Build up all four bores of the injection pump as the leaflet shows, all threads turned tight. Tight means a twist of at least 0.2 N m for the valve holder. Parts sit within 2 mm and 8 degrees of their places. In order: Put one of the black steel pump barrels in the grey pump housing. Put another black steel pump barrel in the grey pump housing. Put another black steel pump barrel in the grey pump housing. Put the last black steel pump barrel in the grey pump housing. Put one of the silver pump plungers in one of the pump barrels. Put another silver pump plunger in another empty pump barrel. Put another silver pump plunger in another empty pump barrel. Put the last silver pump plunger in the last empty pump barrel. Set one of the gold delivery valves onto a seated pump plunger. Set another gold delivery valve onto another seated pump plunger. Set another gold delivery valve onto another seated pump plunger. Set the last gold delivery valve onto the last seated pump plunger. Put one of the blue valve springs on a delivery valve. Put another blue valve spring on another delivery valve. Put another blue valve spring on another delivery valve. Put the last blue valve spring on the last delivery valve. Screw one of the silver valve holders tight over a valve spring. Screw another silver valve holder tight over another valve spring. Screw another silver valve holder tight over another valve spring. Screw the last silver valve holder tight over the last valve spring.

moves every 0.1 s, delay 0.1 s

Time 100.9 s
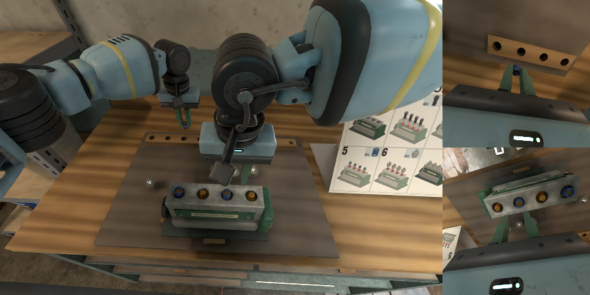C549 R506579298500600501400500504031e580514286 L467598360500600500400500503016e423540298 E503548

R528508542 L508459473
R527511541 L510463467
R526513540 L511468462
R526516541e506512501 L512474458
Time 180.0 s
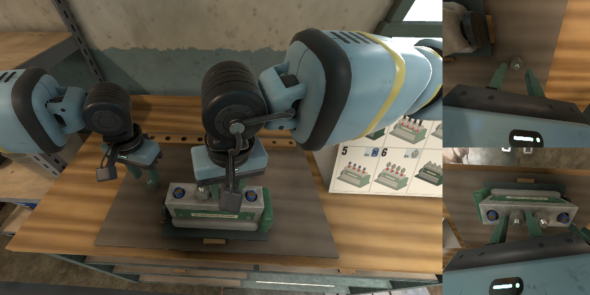C549 R501585291501600501405501468038e578526290 L449602310499600499404499526040e380534277 E503548

R500500500500478500500
R500500500500492500500
R500499500
R500500500500500500462
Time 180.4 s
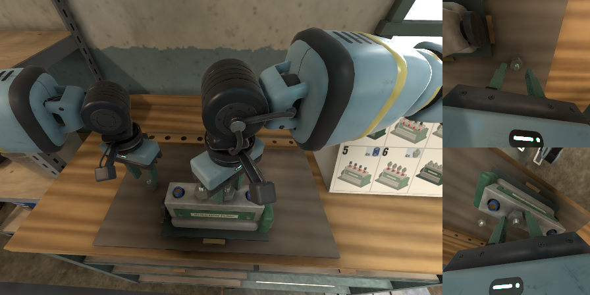C549 R501584291500600501423501436038e578526290 L449601309499600499404499526040e380534277 E503548

hold
hold
hold
R500500500500504500500
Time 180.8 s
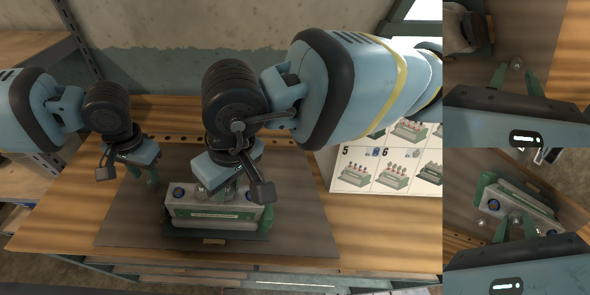C549 R501584291500600501423501436027e578526290 L449601309499600499404499526040e380534277 E503548

R500500500500524500500
R500500500500544500500
R500500500500554500500e499490498
R500500500500556500500
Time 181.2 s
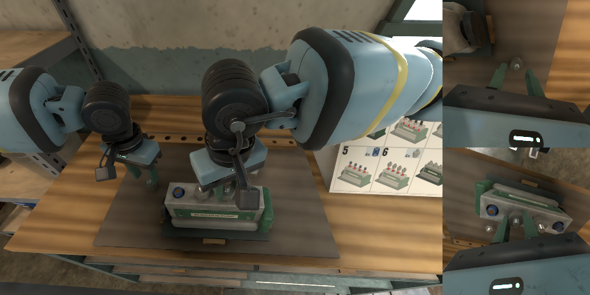C549 R501584291500600501403501475027e578524289 L449601309499600499404499526040e380534277 E503548

R500500500499556500500
R500500500499555500500e498491498
R500500500500555500500
R500500500500556500500
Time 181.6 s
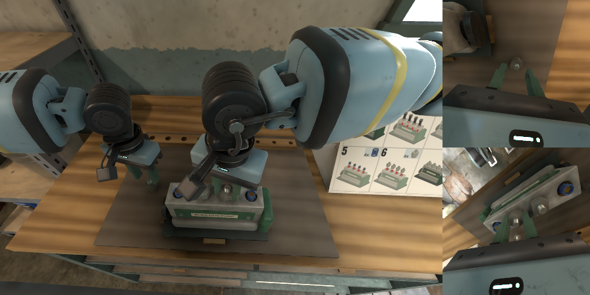C549 R501585291501600501411500546027e577522289 L449602310499600499404499526040e380534277 E503548

R500500500500556500500e498489497
R500501500500556500500
R500501500500556500500
R500501500500556500500e497487496
